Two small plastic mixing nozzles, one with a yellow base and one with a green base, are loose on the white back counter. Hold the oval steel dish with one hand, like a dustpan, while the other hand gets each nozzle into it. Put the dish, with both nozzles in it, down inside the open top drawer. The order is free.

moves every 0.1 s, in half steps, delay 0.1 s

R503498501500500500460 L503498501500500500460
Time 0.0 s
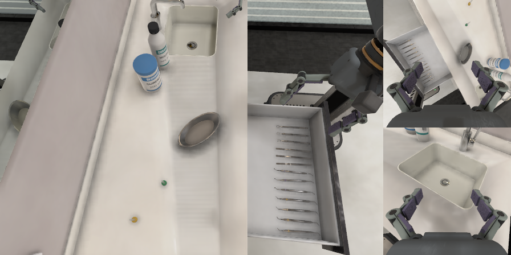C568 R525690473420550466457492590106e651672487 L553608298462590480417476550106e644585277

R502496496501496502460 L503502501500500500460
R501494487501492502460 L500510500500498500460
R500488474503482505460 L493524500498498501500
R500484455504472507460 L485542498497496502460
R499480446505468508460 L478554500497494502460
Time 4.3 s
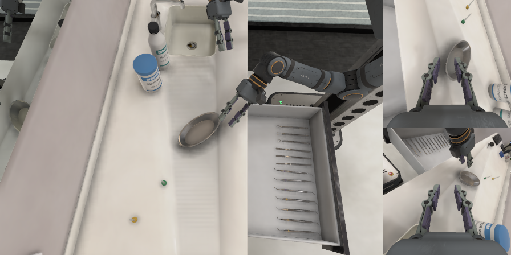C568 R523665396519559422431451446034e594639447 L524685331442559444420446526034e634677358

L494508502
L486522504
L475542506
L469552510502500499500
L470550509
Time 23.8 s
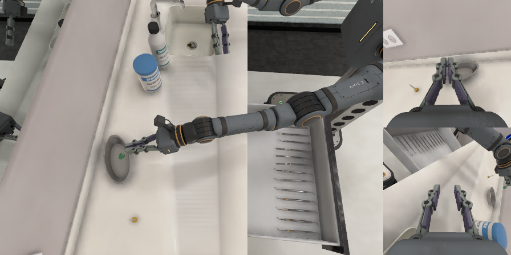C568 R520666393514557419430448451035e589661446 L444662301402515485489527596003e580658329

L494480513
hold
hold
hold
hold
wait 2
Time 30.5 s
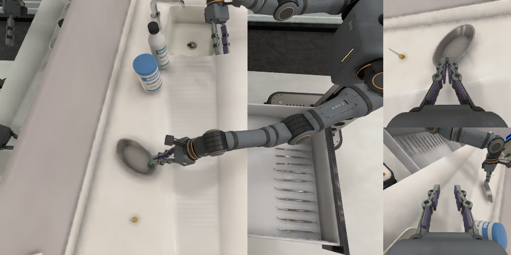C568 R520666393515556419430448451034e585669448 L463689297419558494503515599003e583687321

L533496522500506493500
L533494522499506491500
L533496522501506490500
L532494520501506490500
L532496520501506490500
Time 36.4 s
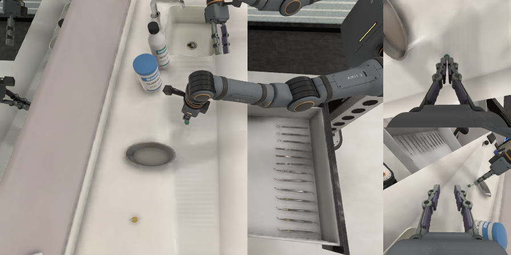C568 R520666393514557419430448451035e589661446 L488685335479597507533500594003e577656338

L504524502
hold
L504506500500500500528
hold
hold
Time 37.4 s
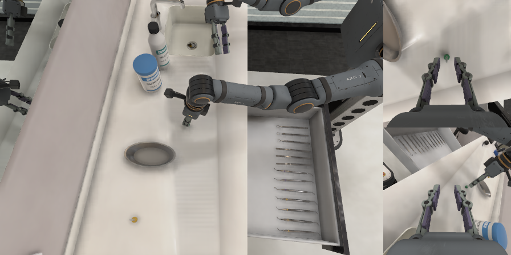C568 R520666393515557419430448451035e589661446 L488688335479597507533500594034e577658338

L503470501499500503500
L498456494498506508500
L496452486495510515500
L491466475492516524500
L488486470490520533500
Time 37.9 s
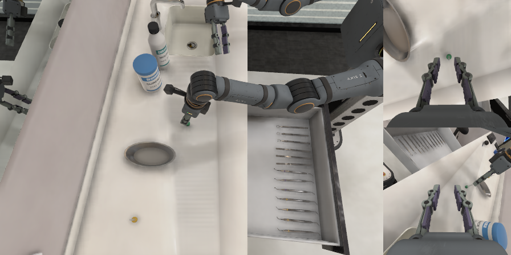C568 R520666393515556419430448451035e589661446 L487681333472596506538505593034e578658337

L484502467489522535500
L483506466489524535500
L483506466489524535500
L485506465490524537500
L486506466489524538500
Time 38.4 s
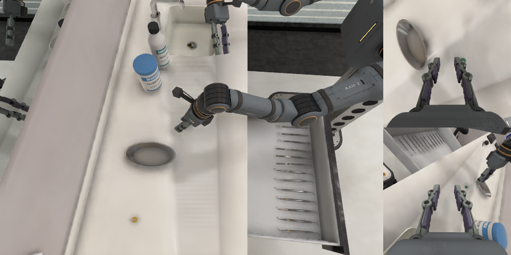C568 R520666393515556419430448451035e589661446 L483682325448585506549524584034e584671329

L486506466489524538500
L486506466489524538500
L484506467489524535500
L485504469489522535500
L486504471490520533500
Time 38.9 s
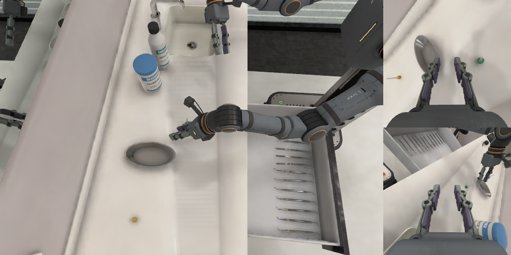C568 R520666393515556419430448451035e589661446 L479684318429569511554544571034e593679319

L491502478493516526500
L494500483496512519500
L499498491
hold
hold
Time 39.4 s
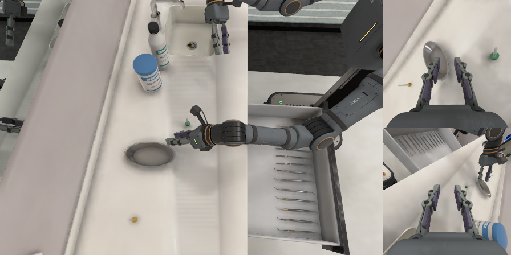C568 R520666393515557419430448451035e589661446 L477685314421560515553554565034e597682315

hold
L498508497
L491522489498498501500
L484542482
L481552477
L482550476
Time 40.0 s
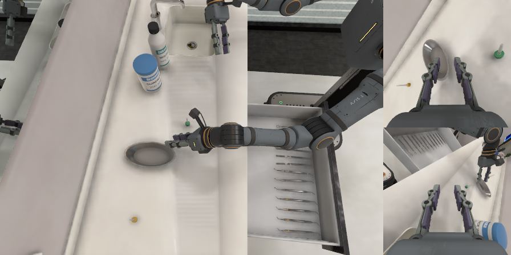C568 R520666393514557419430448451035e589661446 L475690312421559514553554565034e596681316

L487538480
L494520490
hold
L503498501
L503498501500498500466
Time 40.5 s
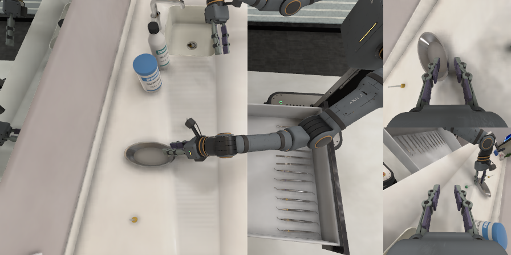C568 R520666393514557419430448451035e589661446 L472697308421559514553554565034e595681316

hold
hold
hold
hold
hold
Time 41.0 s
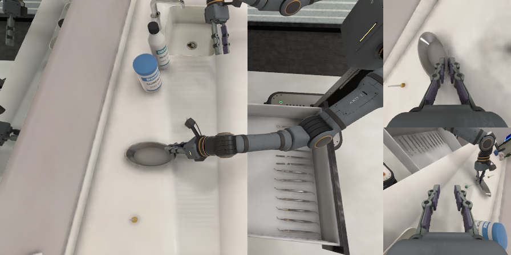C568 R520666393515556419430448451035e589661446 L472697308421559514552554566009e595681316

L504496502
L503484501
L503468501
L503454501
L504454502
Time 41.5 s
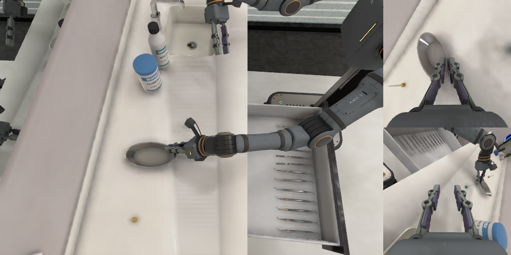C568 R520666393515557419430448451034e589661446 L472694308421560514552554566008e595680316

L504466502
L502480503
hold
hold
hold
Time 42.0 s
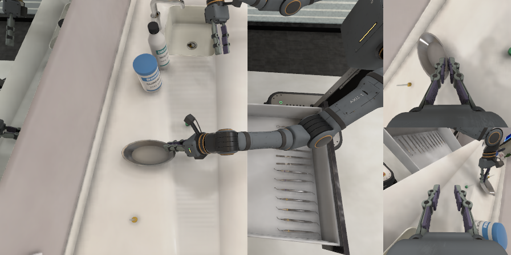C568 R520666393515557419430448451035e589661446 L472689308421560514552554566008e594678316

L503494498493502500500
L504490491487506499500
L503486479476508496500
L503482472468510494500
L502478466461512494500
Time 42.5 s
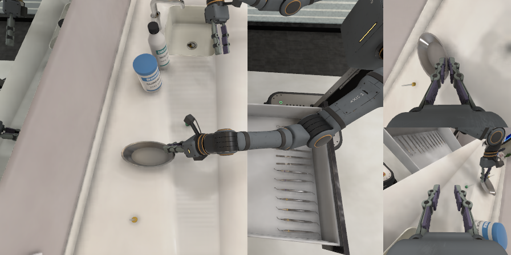C568 R520666393515557419430448451035e589661446 L472688305423563510556560557008e592676316

L503478463458514493500
L501476461455516493500
L501476461455516493500
L501474461455516493500
L503474460455514493500
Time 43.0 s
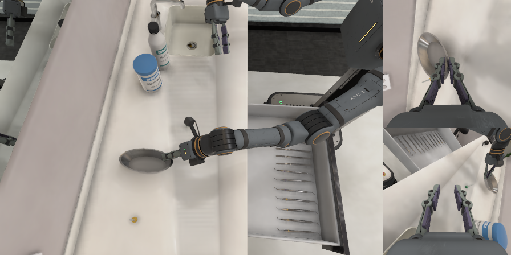C568 R520666393514557419430448451035e589661446 L472684296427569498565570528008e589670317

L502474458454514491500
L502476458454514491500
L501474461455516493500
L501474461455516493500
L503474460455514493500
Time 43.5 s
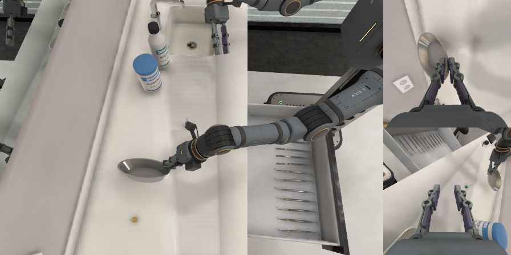C568 R520666393515557419430448451035e589662446 L471679287431570483571570496008e586665318

L503474460455514493500
L503476460455514493500
L501474461455516493500
L501474461455516493500
L501474461455516493500
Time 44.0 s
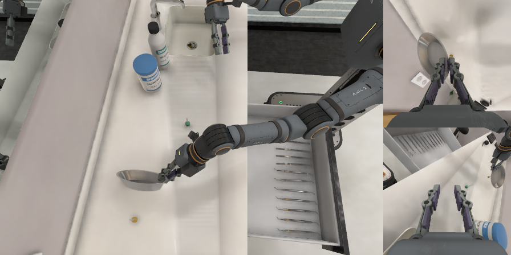C568 R520666393515557419430448451035e589662446 L471675278432566468573559465008e584662319

L501474461455514493500
L501474461454514494500
L503474463454514494500
L504474462455516493500
L503472460455516493500
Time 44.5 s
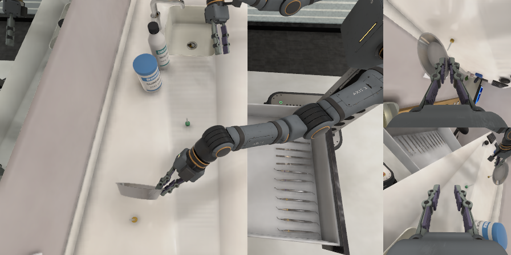C568 R520666393515557419430448451035e589662446 L471670269431556455570538440008e585662318

L503474460455516493500
L503474460455514493500
L501474461454514491500
L501474461454514491500
L503472463455516493500
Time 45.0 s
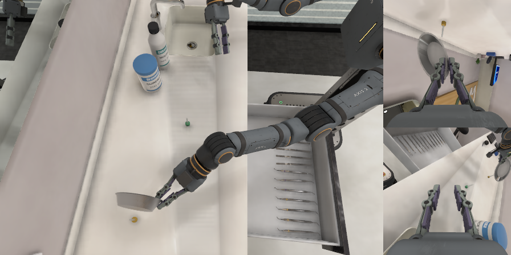C568 R520666393515557419430448451035e589662446 L470665260429544446564510424008e585662316

L503472463455516493500
L503474463455516493500
L503474463455514493500
L503478463457514492500
L502496466461514491500
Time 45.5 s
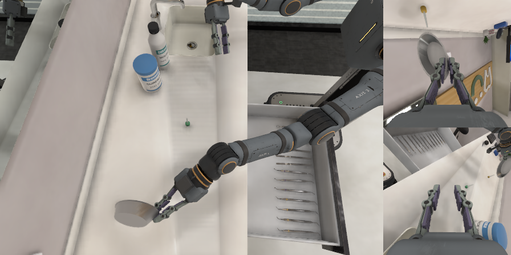C568 R520666393515557419430448451035e589662446 L469660251424530442554479418008e587662313

L502518470469512492500
L503546482
L505562492493504497500
L504560500501502497500
L505548504503502498500
